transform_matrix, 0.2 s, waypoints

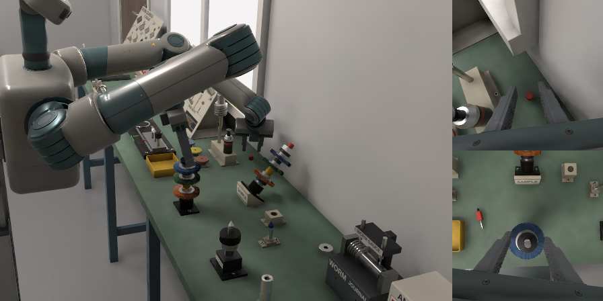R 446 -17 1024, 25 -4 -97, -16 -99 0, 64. L 773 238 899, 24 55 -80, 92 -39 0, 42. Base. Camera -14 -1385 1730, 35 83 -43, 93 -37 5
right matrix: 0.954 -0.159 0.255 0.446 -0.153 -0.987 -0.041 -0.017 0.258 0.000 -0.966 1.024; gripper: 0.064
left matrix: 0.312 0.920 0.236 0.773 0.735 -0.391 0.553 0.238 0.602 0.000 -0.799 0.899; gripper: 0.042
base: 0.000 0.000 0.000

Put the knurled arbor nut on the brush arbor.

right matrix: 0.962 -0.124 0.244 0.485 -0.121 -0.992 -0.030 -0.027 0.245 -0.001 -0.969 1.033
left matrix: 0.313 0.920 0.235 0.773 0.735 -0.391 0.554 0.238 0.602 0.000 -0.799 0.899
